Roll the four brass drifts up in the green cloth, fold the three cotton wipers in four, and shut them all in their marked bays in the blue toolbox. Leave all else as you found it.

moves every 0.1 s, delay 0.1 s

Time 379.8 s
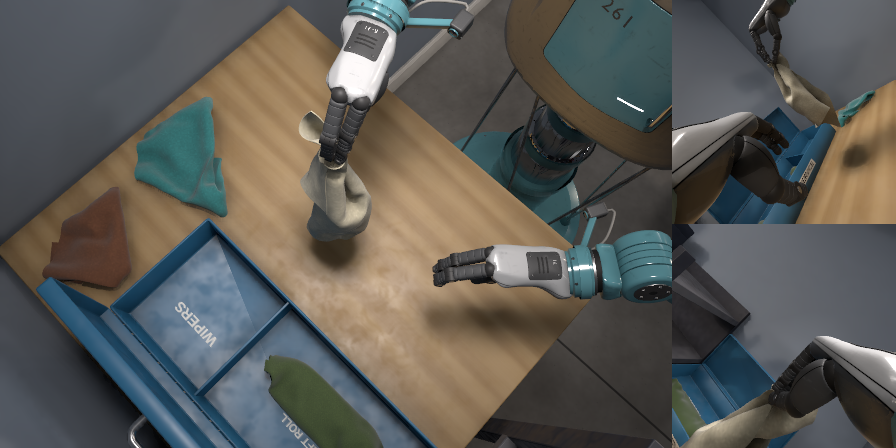C574 R504639308475577441471436429000t515531624i518545623m505546625e511667407 L545688286443582499582557501056t515489624i521418626m504418625e663676277

R500501500
hold
hold
hold
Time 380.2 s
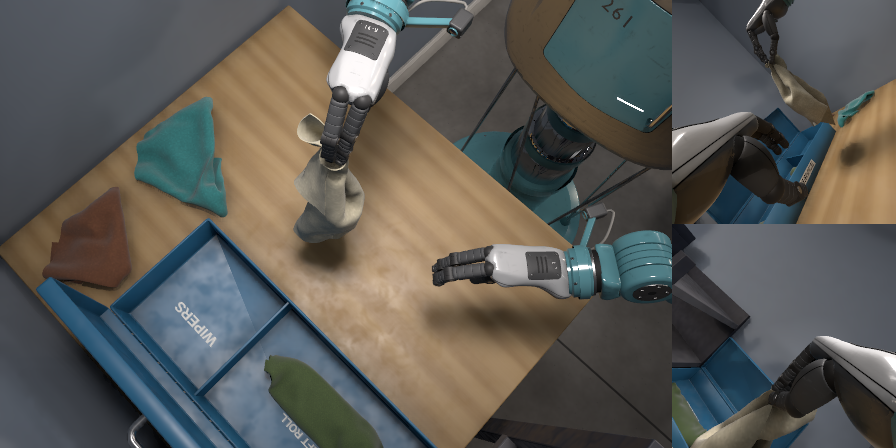C574 R504639308476576440471435429000t515531624i518545623m505546625e511667407 L545687286443582499582557501056t515489624i521418626m504418625e663676277

hold
hold
hold
hold
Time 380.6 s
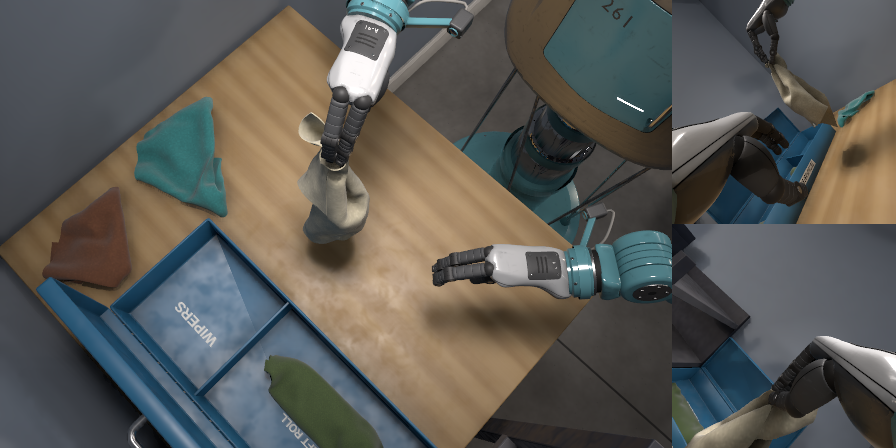C574 R504639308476576440471435429000t515531624i518545623m505546625e511667407 L545687286443582499582557501056t515489624i521418626m504418625e663676277

hold
hold
hold
hold
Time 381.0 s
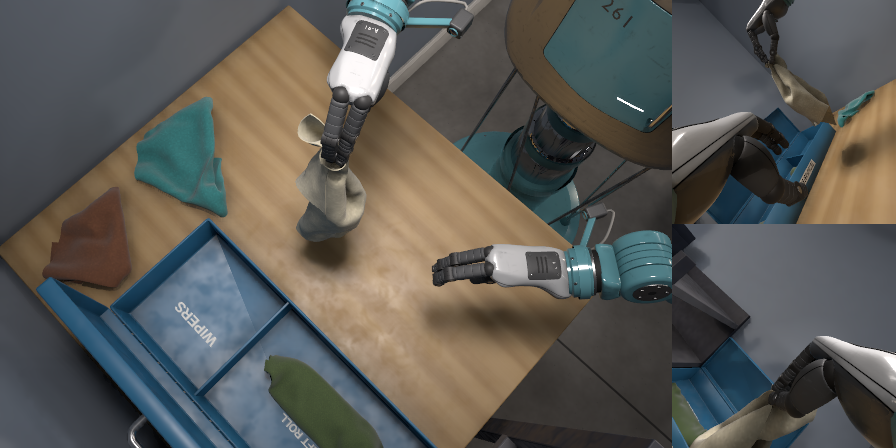C574 R504639308476576440471436429000t515531624i518545623m505546625e511667407 L545687286443582499582557501056t515489624i521418626m504418625e663676277

hold
hold
hold
hold
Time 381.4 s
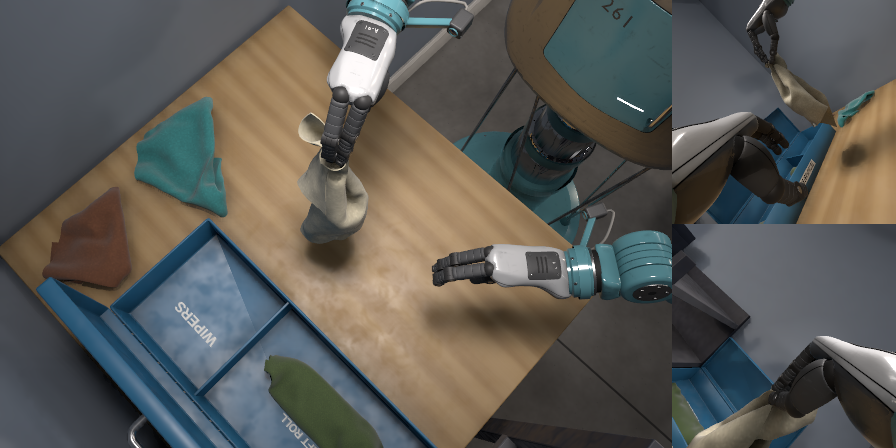C574 R504639308476576440471436429000t515531624i518545623m505546625e511667407 L545687286443582499582557501056t515489624i521418626m504418625e663676277

hold
hold
hold
hold
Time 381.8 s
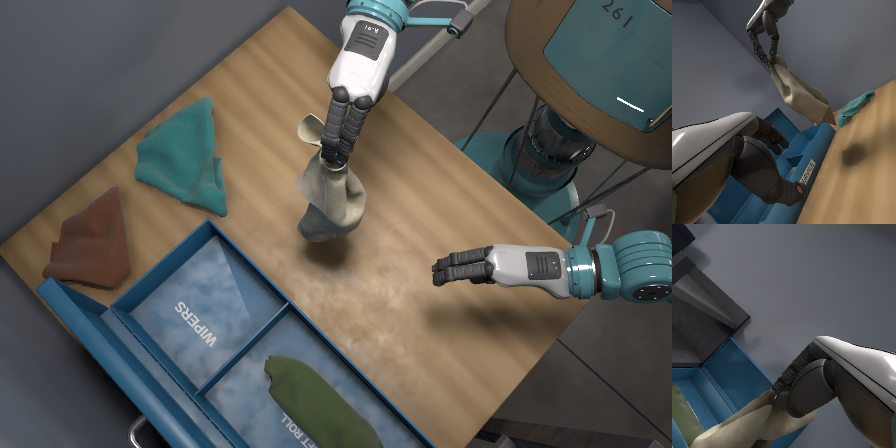C574 R504639308476576440471436429000t515531624i518545623m505546625e511667407 L545687286443582499582557501056t515489624i521418626m504418625e663676277

hold
hold
hold
hold
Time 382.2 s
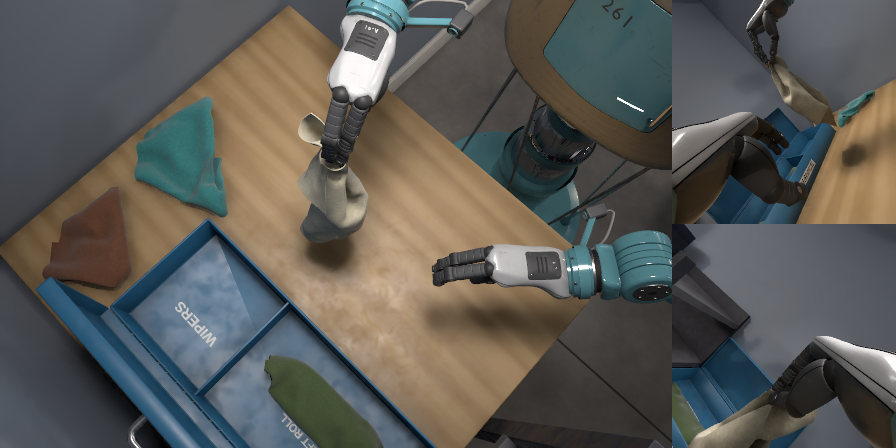C574 R504639308476576440471436429000t515531624i518545623m505546625e511667407 L545687286443582499582557501056t515489624i521418626m504418625e663676277

hold
hold
hold
hold
